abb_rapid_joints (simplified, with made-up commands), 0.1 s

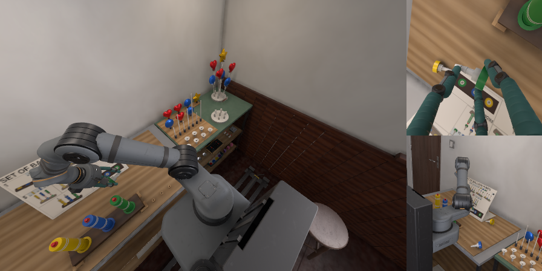R joints 0 -53 50 84 -40 65 -24, 533 261 143, 18 -29 -94, -93 25 -26, 58. Torso joints 809. Base. Camera -6 116 848, 45 -44 -78, -70 -71 0
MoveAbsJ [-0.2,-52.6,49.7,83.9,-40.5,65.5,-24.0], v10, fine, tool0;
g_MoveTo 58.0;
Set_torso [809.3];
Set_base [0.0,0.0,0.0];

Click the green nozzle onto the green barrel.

MoveAbsJ [-8.2,-54.5,48.6,86.9,-57.1,79.7,-19.6], v400, fine, tool0;
g_MoveTo 48.5;
Set_base [-0.1,0.2,0.0];
